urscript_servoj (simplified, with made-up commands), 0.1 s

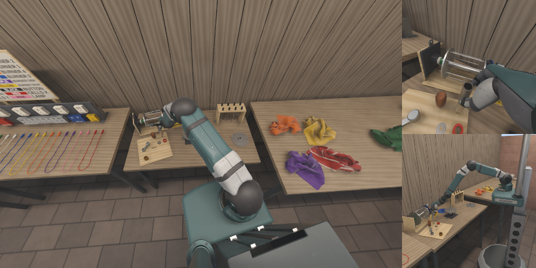R joints -22 64 83 -11 39, 695 291 129, 6 43 -90, 99 -14 0, 10, tips 15 29 124, 16 63 125, 6 45 63. Torso joints 704. Camera 10 154 926, 56 -15 -82, -26 -96 0
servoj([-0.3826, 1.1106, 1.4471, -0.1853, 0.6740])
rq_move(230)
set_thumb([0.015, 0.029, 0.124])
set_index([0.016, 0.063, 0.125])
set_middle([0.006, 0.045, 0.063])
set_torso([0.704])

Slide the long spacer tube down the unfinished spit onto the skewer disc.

servoj([-0.3626, 1.0019, 1.5426, -0.1724, 0.6721])
rq_move(255)
set_thumb([0.015, 0.036, 0.122])
set_index([0.017, 0.057, 0.123])
